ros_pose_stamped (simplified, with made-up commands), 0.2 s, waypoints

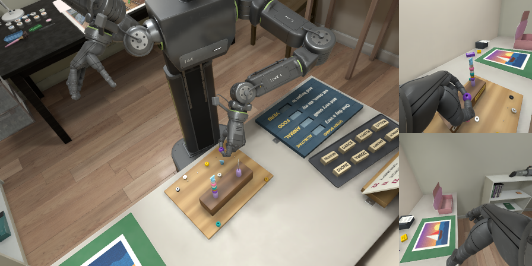R 333 -384 471, 64 -8 -77, -22 -97 -8, 81, tips 13 -10 103, 18 89 104, 3 90 105, -11 90 102, -24 88 86. L 451 -111 152, -12 -51 -85, -97 22 0, 5, tips 15 -26 91, 15 -50 92, 5 -38 53, -8 -35 48, -18 -34 43. Base. Camera 942 -312 906, -61 17 -77, 42 90 -13
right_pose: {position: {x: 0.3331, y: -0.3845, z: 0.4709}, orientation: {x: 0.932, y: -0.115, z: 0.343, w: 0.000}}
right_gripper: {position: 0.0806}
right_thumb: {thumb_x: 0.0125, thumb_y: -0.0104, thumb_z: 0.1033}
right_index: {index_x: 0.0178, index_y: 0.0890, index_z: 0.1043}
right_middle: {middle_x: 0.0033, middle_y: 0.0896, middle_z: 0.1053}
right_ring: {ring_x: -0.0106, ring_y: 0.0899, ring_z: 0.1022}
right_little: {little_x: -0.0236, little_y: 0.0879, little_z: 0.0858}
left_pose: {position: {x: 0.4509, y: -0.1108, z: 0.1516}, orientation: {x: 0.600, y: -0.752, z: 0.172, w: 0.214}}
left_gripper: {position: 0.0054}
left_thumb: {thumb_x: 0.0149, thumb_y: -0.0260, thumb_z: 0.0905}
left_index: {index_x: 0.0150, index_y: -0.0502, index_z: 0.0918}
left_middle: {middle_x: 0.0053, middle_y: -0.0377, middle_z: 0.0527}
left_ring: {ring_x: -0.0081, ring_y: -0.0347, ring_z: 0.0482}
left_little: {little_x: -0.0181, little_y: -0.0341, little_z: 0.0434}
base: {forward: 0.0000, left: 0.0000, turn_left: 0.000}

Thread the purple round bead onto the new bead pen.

right_pose: {position: {x: 0.3330, y: -0.3841, z: 0.4710}, orientation: {x: 0.932, y: -0.115, z: 0.342, w: 0.001}}
left_pose: {position: {x: 0.4806, y: -0.0743, z: 0.1760}, orientation: {x: 0.599, y: -0.752, z: 0.170, w: 0.215}}
left_gripper: {position: 0.0000}
left_thumb: {thumb_x: 0.0155, thumb_y: -0.0329, thumb_z: 0.0881}
left_index: {index_x: 0.0159, index_y: -0.0437, index_z: 0.0889}
left_middle: {middle_x: 0.0053, middle_y: -0.0378, middle_z: 0.0526}
left_ring: {ring_x: -0.0081, ring_y: -0.0356, ring_z: 0.0472}
left_little: {little_x: -0.0181, little_y: -0.0351, little_z: 0.0424}
base: {forward: -0.0001, left: 0.0000, turn_left: 0.000}
